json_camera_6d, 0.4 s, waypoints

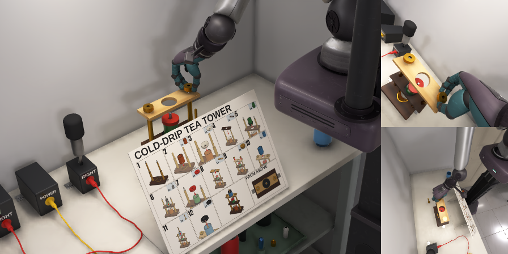R -6 -116 1684, 10 76 64, -81 -31 50, 21, tips 15 27 124, 24 63 125, 6 63 125, -10 43 56, -22 42 51. Base. Camera 1170, -5 -81 -59
{"arm": {"position": [-0.006, -0.116, 1.684], "rotation": [-0.581, 0.565, -0.586, -0.808, -0.313, 0.499], "gripper": 0.021, "thumb": [0.015, 0.027, 0.124], "index": [0.024, 0.063, 0.125], "middle": [0.006, 0.063, 0.125], "ring": [-0.010, 0.043, 0.056], "little": [-0.022, 0.042, 0.051]}, "base": [0.000, 0.000, 0.000]}

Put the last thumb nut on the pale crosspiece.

{"arm": {"position": [-0.006, -0.116, 1.684], "rotation": [-0.487, 0.535, -0.690, -0.872, -0.259, 0.415], "gripper": 0.041, "thumb": [0.015, 0.018, 0.124], "index": [0.024, 0.075, 0.125], "middle": [0.006, 0.075, 0.125], "ring": [-0.010, 0.041, 0.059], "little": [-0.022, 0.040, 0.054]}, "base": [0.000, 0.000, 0.000]}
